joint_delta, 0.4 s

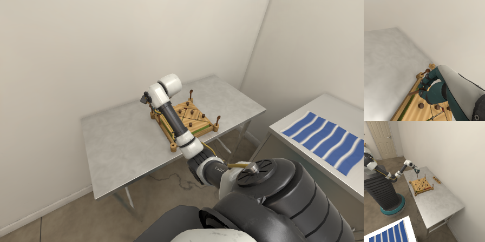R joints 29 15 102 13 -93 3, 548 -314 1034, 1 -2 -100, 100 -2 1, 0, tips 15 38 124, 24 52 125, 6 54 125, -10 43 56, -22 42 50. Torso joints 427. Base. Head -40 46. Camera 55 -55 1530, 53 -44 -72, -64 -77 0

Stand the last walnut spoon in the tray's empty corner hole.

R468509550508487509500t501508497i499496499m499495498r500500500l500500500 B500500500
